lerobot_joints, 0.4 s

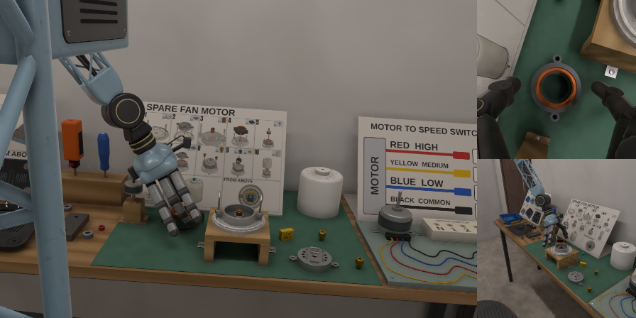R joints -37 84 -35 104 -99 -6 -69, 650 -83 837, 15 -48 -86, -95 -31 1, 105, tips 0 -65 176, 30 125 157, 0 63 178, -30 121 160. Torso joints 794. Base. Camera -286 -278 1285, 95 6 -32, 9 -99 6
{"j1.pos": -36.9, "j2.pos": 83.6, "j3.pos": -35.5, "j4.pos": 104.5, "j5.pos": -99.5, "j6.pos": -6.0, "j7.pos": -68.7, "grip.pos": 69, "thumb_x.pos": 0.0, "thumb_y.pos": -65.0, "thumb_z.pos": 176.0, "index_x.pos": 30.3, "index_y.pos": 124.6, "index_z.pos": 157.0, "middle_x.pos": 0.0, "middle_y.pos": 63.1, "middle_z.pos": 178.2, "ring_x.pos": -30.3, "ring_y.pos": 121.4, "ring_z.pos": 160.0, "t1.pos": 794.2, "forward.pos": 0.0, "left.pos": 0.0, "turn_left.pos": 0.0}

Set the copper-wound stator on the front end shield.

{"j1.pos": -36.3, "j2.pos": 85.4, "j3.pos": -34.4, "j4.pos": 102.7, "j5.pos": -98.8, "j6.pos": -5.2, "j7.pos": -68.7, "grip.pos": 64, "thumb_x.pos": 0.0, "thumb_y.pos": -63.7, "thumb_z.pos": 176.1, "index_x.pos": 30.3, "index_y.pos": 124.3, "index_z.pos": 157.3, "middle_x.pos": 0.0, "middle_y.pos": 57.3, "middle_z.pos": 178.1, "ring_x.pos": -30.3, "ring_y.pos": 125.2, "ring_z.pos": 156.4, "t1.pos": 794.2, "forward.pos": 0.0, "left.pos": 0.0, "turn_left.pos": 0.0}
